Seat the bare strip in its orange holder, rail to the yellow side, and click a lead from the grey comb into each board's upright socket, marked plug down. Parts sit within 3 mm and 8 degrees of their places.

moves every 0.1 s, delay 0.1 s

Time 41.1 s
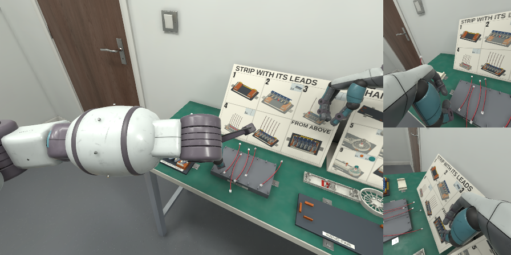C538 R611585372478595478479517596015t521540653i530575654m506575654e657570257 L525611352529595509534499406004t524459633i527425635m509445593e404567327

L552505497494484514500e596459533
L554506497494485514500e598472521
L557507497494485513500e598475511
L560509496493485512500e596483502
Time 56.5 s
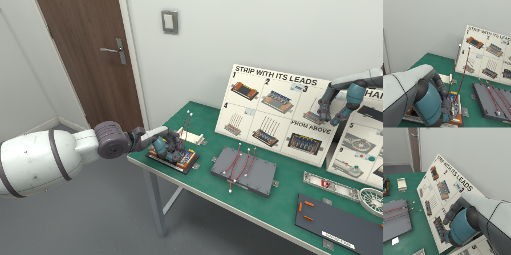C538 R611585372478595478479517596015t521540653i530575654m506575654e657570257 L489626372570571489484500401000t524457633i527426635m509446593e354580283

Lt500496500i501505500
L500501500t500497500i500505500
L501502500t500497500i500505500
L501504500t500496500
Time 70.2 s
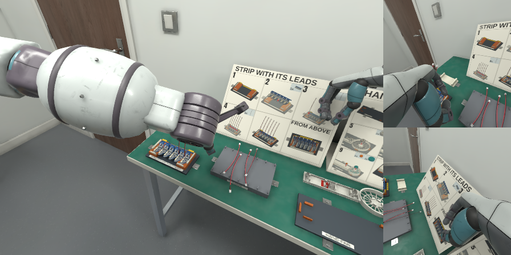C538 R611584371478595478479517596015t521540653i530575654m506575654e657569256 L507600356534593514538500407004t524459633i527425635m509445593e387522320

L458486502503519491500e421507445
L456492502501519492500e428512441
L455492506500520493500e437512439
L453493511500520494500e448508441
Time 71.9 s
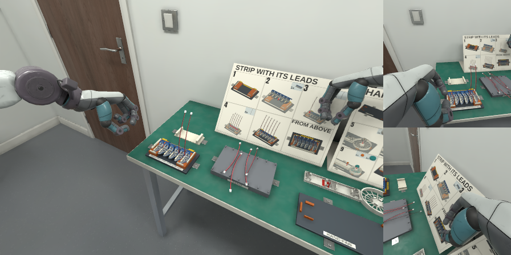C538 R611584371478595478479517596015t521540653i530575654m506575654e657569256 L452593368547587484467500406004t524459633i527425635m509445593e339530269

hold
L513500495500499502500
L526500491500497503500
L536500487501493504500e509495516
L540500485501489505500e511500520
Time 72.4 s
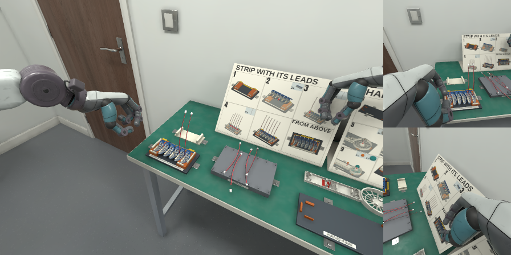C538 R611583371478595478479517596015t521540653i530575654m506575654e657569256 L459593366545588485470500405004t524459633i527425635m509445593e341528273

L543500484501486506500
L545501484501484507500
L549501485502482508500
L550504488501481509500e547485557
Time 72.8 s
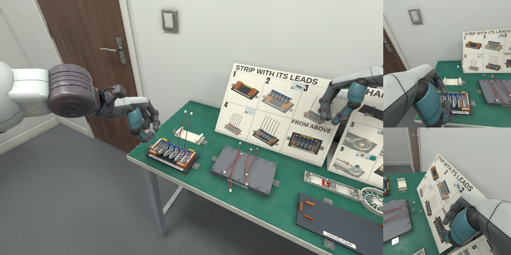C538 R611583371478595478479517596015t521540653i530575654m506575654e657569257 L477594360540592495491499400004t524459633i527425635m509445593e351525289

L549505492500481509500e559481561
L547507494500481509500e567482560
L546509497499480509500e574483557
L545511500498480509500e581486552
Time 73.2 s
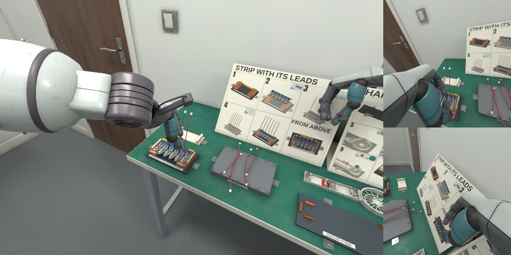C538 R611584371478595478479517596015t521540653i530575654m506575654e657569257 L497596356529596505519500402004t524459633i527425635m509445593e378519313

L546512503497480509500e585490546
L548514505496479509500e589495540
L549515506496478509500e592501533
L552517507496478509500e593509527
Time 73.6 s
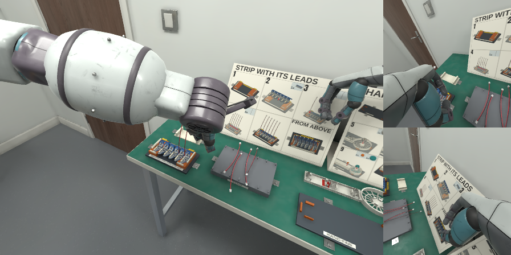C538 R611583371478595478479517596015t521540653i530575654m506575654e657569257 L516601358516598508548499412004t524459633i527425635m509445593e414516330

L556518508495477509500e596517520
L559519510494476508500e594519513
L560525508494478507500e590527505
L555522509496481504500e577527499
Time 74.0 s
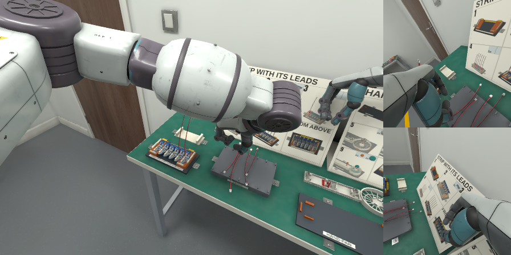C538 R611584371478595478479517596015t521540653i530575654m506575654e657569257 L539609362503600503575500433004t524459633i527425635m509445593e453525336

L544524506497485502500
L529523505499490501500e537533496
L515521503e516534498
L505517501501499499500e503528500
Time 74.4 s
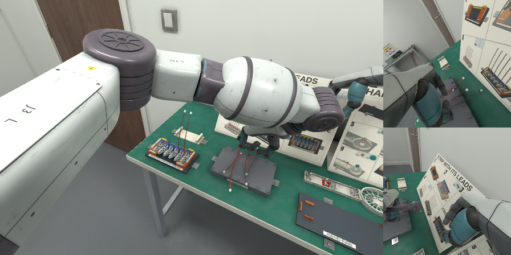C538 R611584371478595478479517596015t521540653i530575654m506575654e657569256 L556619364499600499586500449004t524459633i527425635m509445593e471539334

Le498516501
hold
hold
L500500500
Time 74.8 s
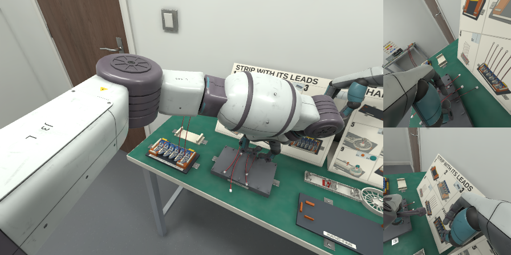C538 R611583371478595478479517596015t521540653i530575654m506575654e657569256 L556622364500600500586500450004t524459633i527425635m509445593e471543334

L500503500
L500509501e498517500
L500513501e498524499
L499514500e499518499
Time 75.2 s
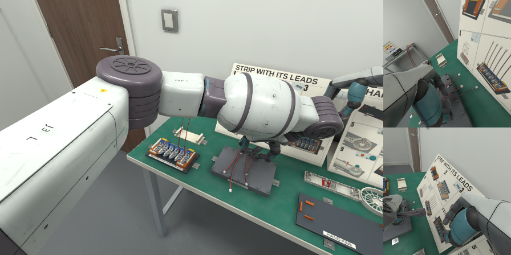C538 R611583371478595478479517596015t521540653i530575654m506575654e657569257 L557623364500600500586500449004t524459633i527425635m509445593e470545335

L500510500
L500509499
L500505500
L500504500
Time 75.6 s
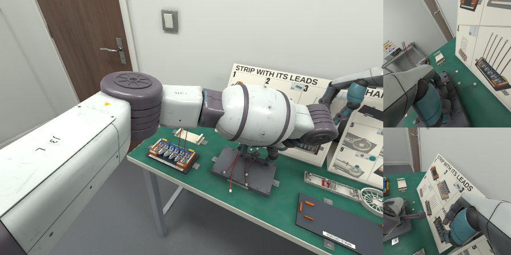C538 R611584371478595478479517596015t521540653i530575654m506575654e657569256 L556629364500600500586500450004t524459633i527425635m509445593e470551334

L500503500
Li499499501
hold
Li499498502
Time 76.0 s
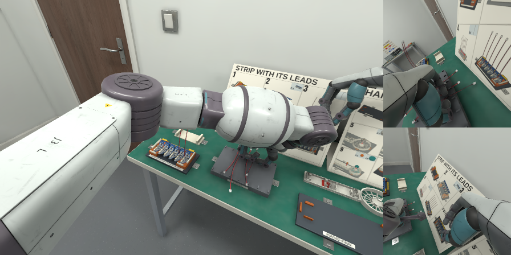C538 R611584372478595478479517596015t521540653i530575654m506575654e657569257 L556630364500600500586500450003t524459633i527425634m509445593e471552334

hold
Lt500497500i500501501
Lt500495500i500504501
hold
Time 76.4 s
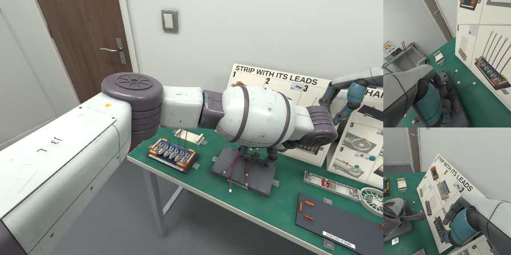C538 R611584372478595478479517596015t521540653i530575654m506575654e657569257 L556629364500600500586500449002t524458633i527426635m509445593e471552334

Lt500496501i500504501
Li500504501
Lt500497500i500504501
Lt500496500i500504501
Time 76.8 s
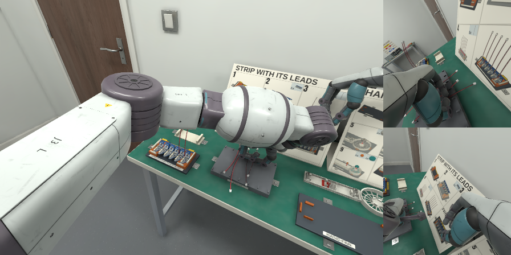C538 R611584372478595478479517596015t521540653i530575654m506575654e657569257 L556630364500600500586500450000t524453634i527432635m509445593e470552334

Lt500496500
Lt500499499i500501500
Lt501497498i501503499m500500497
L500501500m500501496
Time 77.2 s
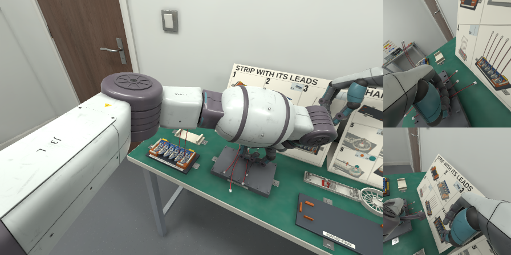C538 R611584372478595478479517596015t521540653i530575654m506575654e657569257 L556630364500600500586500450000t524450633i528435635m509445593e470552334

L500497500
L500493500m500500496
L500490500
L500488500m500500497
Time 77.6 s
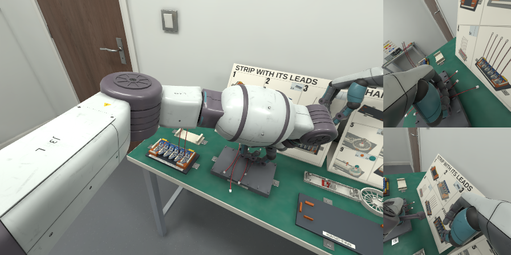C538 R611584371478595478479517596015t521540653i530575654m506575654e657569256 L556628364500600500586500450000t524450633i528435635m509446588e470550334

L501486500m500500498e501487501
L501486500e502482501
L500487500e500486501
L500490500e500492500
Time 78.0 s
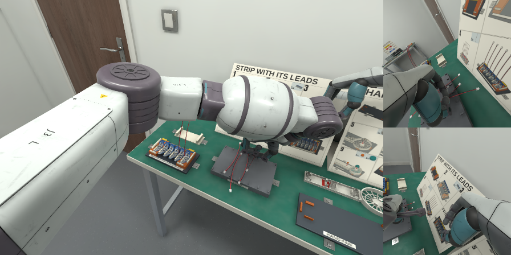C538 R611583371478595478479517596015t521540653i530575654m506575654e657569256 L556621364500600500586500449000t524450633i528435635m509446585e470544334

L499495500
hold
L500501500
hold
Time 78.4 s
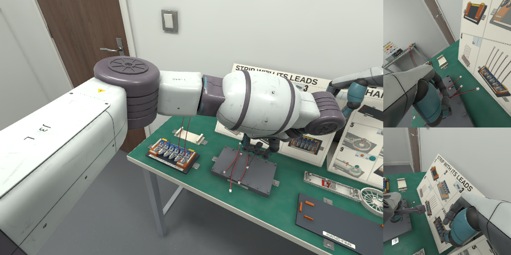C538 R611584371478595478479517596015t521540653i530575654m506575654e657569256 L556620364500600500586500450000t524450633i528435635m509446585e470544335

L500503500
L500508500
L500513500
L500515500
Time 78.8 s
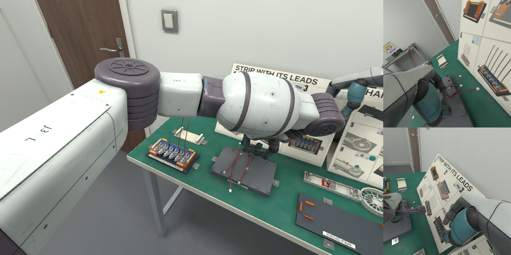C538 R611584371478595478479517596015t521540653i530575654m506575654e657569256 L556622364500600500586500450000t524450633i528435635m509446585e470546335

L500514500
L500511500
L500507500e500511500
hold
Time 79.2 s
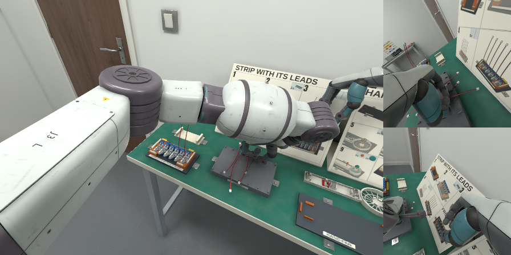C538 R611584371478595478479517596015t521540653i530575654m506575654e657569256 L556627364500600500586500450000t524450633i528435635m509446585e470550334

hold
L500499500
hold
hold
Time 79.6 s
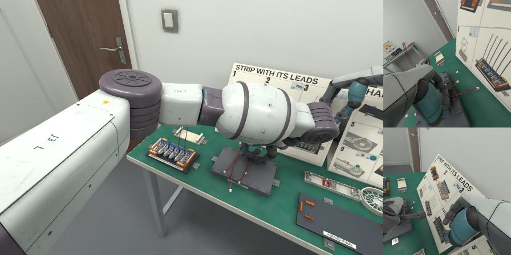C538 R611583371478595478479517596015t521540653i530575654m506575654e657569256 L556627364500600500586500450000t524450633i528435635m509446585e470550334

Li500502499
Lt500499500i500501500
Lt500501500i500499500
hold
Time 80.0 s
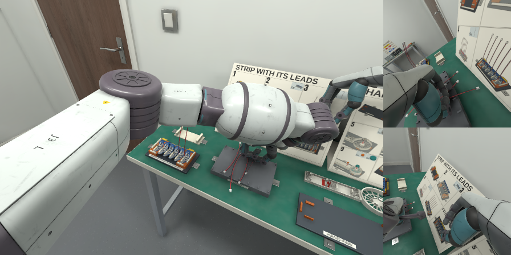C538 R611583371478595478479517596015t521540653i530575654m506575654e657569256 L556627364500600500586500450000t524450633i528435635m509446585e470550334

Lt500502500i500498500
Lt500502500i500497500m500500501
Lt500506500i499493500m500500504
Lt500508500i498491500m500500506
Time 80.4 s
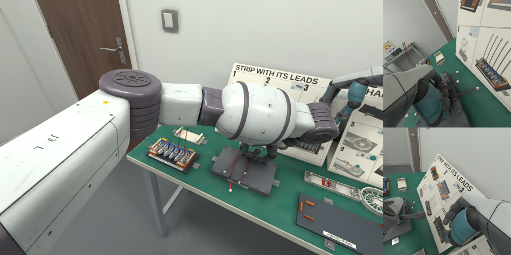C538 R611583371478595478479517596015t521540653i530575654m506575654e657569256 L556627364500600500586500450000t524453633i528432635m509446586e470550334

Lt500506500m500500505
Lm500500504
hold
hold
hold
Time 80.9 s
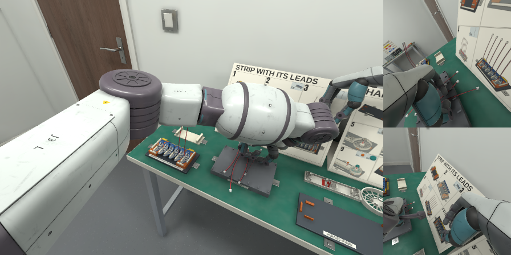C538 R611583371478595478479517596015t521540653i530575654m506575654e657569256 L556627364500600500586500450003t524459633i526424635m509446593e470550334

L500497500
L500494500
L500489500
L500487500
L500491500
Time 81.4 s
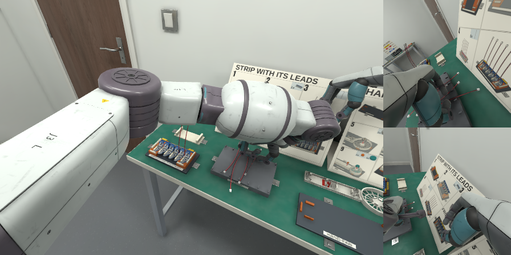C538 R611583371478595478479517596015t521540653i530575654m506575654e657569256 L556625364500600500586500450003t524459633i526424635m509446593e470549334

L500497500
hold
hold
L493490499502501499500e492483502
L482480496503504498500e476475505
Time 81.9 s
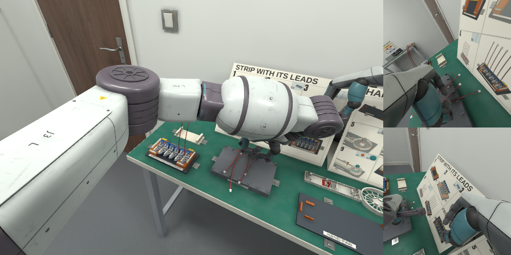C538 R611583371478595478479517596015t521540653i530575654m506575654e657569256 L556622364500600500586500449004t524459633i526424635m509446593e468545335

L464473494506510496500e450473507
L449475491507516495500e427475505
L442475491508520492500e413475500
L441479490508521491500e408479493
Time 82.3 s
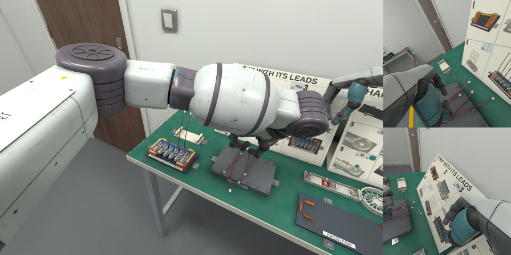C538 R611584372478595478479517596015t521540653i530575654m506575654e657569256 L540612362508599509576500435004t524459633i526424635m509446593e440535337

L445482490507521491500e408487486
L451481492506521491500e410490478
L454485493505520491500e413494472
Re500499500 L455485495504519491500e415496464
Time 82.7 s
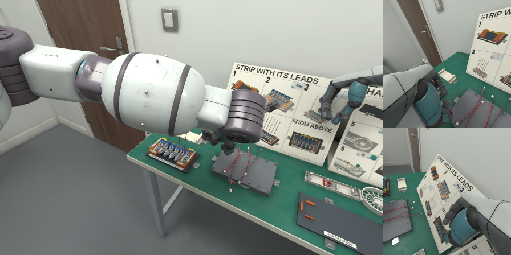C538 R611584371478595478479517596015t521540653i530575654m506575654e657569256 L518604358525596515552500415004t524459633i526424635m509446593e403529328

L456489494503519491500e415503457
Re500496499 L457484498503520491500
L455490499502520491500
Re500503501 L455491503501520491500e428511438
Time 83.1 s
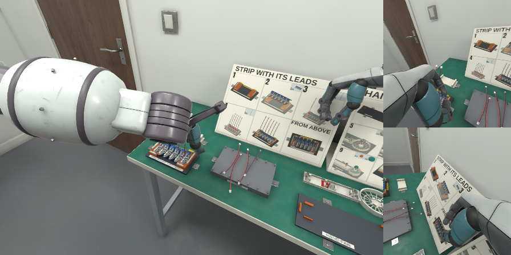C538 R611584372478595478479517596015t521540653i530575654m506575654e657569256 L501598356539591511525500403004t524459633i526424635m509446593e368532308

L453490508501520492500e438504436
L450493511500520495500e449502440
L449495514499520496500e459503446
Re500498501 L452497517499519497500e471501457
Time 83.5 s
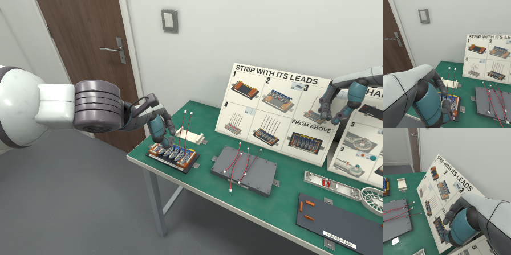C538 R611583371478595478479517596015t521540653i530575654m506575654e657569256 L483594358548588500500500400004t524459633i526424635m509446593e350532288

Re500501500 L454499518499517498500e481501468
L456499519500514499500e486504475
L459498518500512499500e491504481
L465500515500509499500e494504488
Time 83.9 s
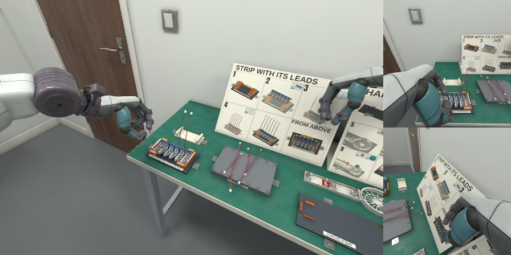C538 R611584371478595478479517596015t521540653i530575654m506575654e657569256 L461594364548587487473500404004t524459633i526424635m509446593e340534272

L474500511
L484500506
hold
hold
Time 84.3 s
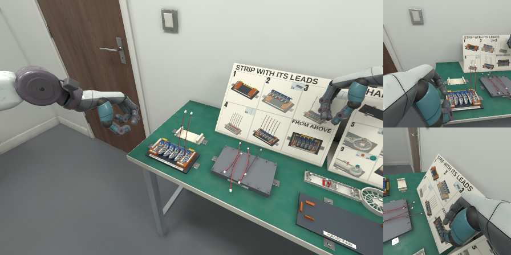C538 R611583371478595478479517596015t521540653i530575654m506575654e657569256 L452593368548586484467501406004t524459633i526424635m509446593e338535269

hold
hold
hold
L512500496500499502500
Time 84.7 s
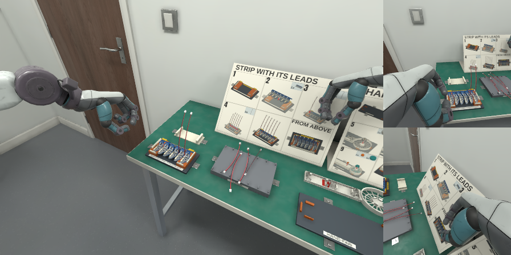C538 R611583371478595478479517596015t521540653i530575654m506575654e657569256 L452593368548586484467500405004t524459633i526424635m509446593e338535269

L526500491501497503500
L538500486501493505500
L543500484501489506500
L547500483501487506500
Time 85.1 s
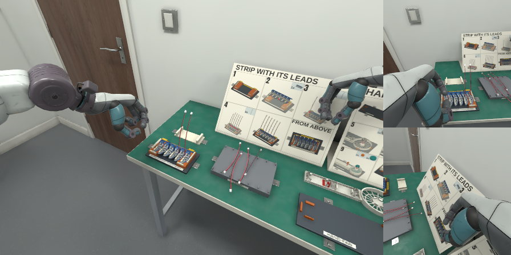C538 R611583371478595478479517596015t521540653i530575654m506575654e657569257 L463594364544589488474499403004t524459633i526424635m509446593e341533273

L550501483502484507500
L553502485502482509500
L552503489501481509500e552486561
L550506492500481509500e561482562
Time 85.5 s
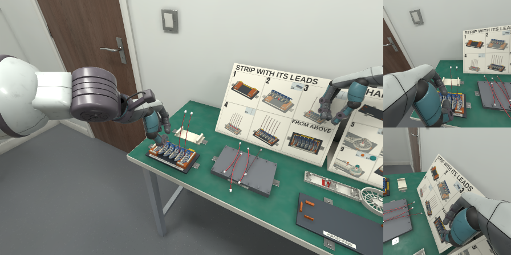C538 R611583371478595478479517596015t521540653i530575654m506575654e657569257 L487595358535594500502500400004t524459633i526424635m509446593e358528297

L549508495500481509500e569483561
L547510498499481509500e576487557
L546510502498482509500e582492551
L547514503497481509500e586496545
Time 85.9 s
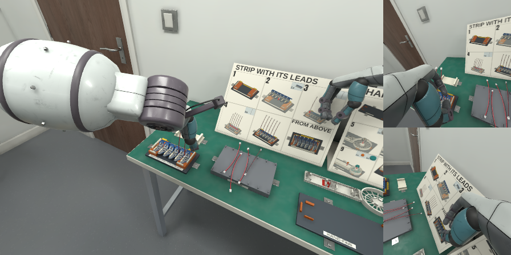C538 R611584371478595478479517596015t521540653i530575654m506575654e657569257 L506599357523597507529500404004t524459633i526424635m509446593e388523320

L549515506496480509500e589500539
L550517507496480510500e591505532
L554516508496479509500e595506524
L557521507495478508500e596514517
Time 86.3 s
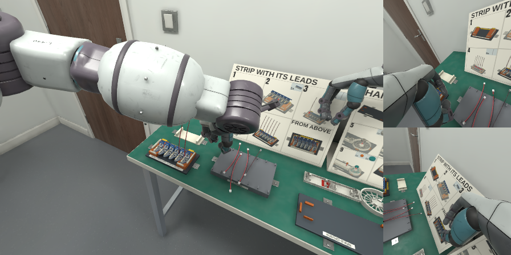C538 R611584371478595478479517596015t521540653i530575654m506575654e657568256 L524604359511599507552500415004t524459633i526424635m509446593e416523332

L560520509495479507500e592521510
L559522509495480506500e587526503
L550525507496484504500e572526498
L538522506499489502500e553518494
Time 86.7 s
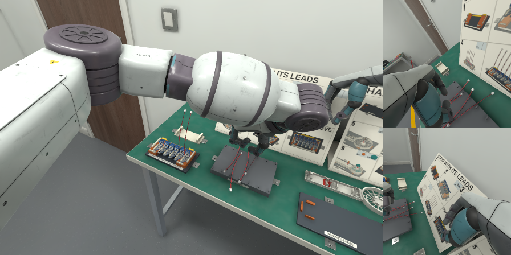C538 R611582371478595478479517596015t521540653i530575654m506575654e657568256 L550613363500600500577500437004t524459633i526424635m509446593e460533335

L521524502500494501500
L509519502
L502514500500499499500
hold
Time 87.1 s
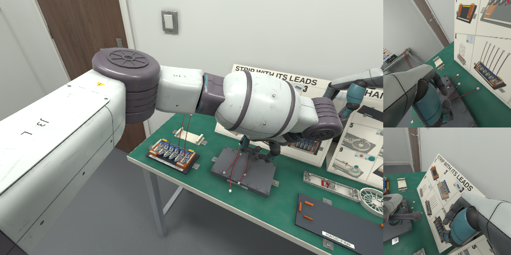C538 R611585372478595478479517596015t521540653i530575654m506575654e657569256 L557623364499600500581500442004t524459633i526424635m509446593e470541335

hold
hold
L500505500500501500500
L500511501
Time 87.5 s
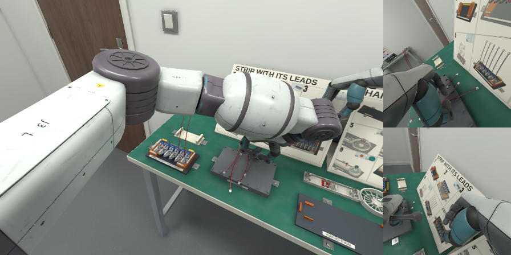C538 R611584372478595478479517596015t521540653i530575654m506575654e657569257 L557624364500600500581500441004t524459633i526424635m509446593e470541335

L500514501500501500500
L500512500
L500509500
L500506500
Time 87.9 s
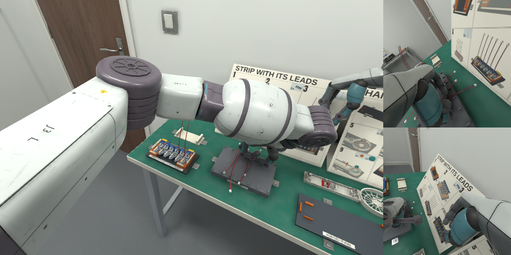C538 R611584372478595478479517596015t521540653i530575654m506575654e657569256 L557629364500600500580500441004t524459633i526424635m509446593e470545334

L500504500
L500503500
hold
Li500499501
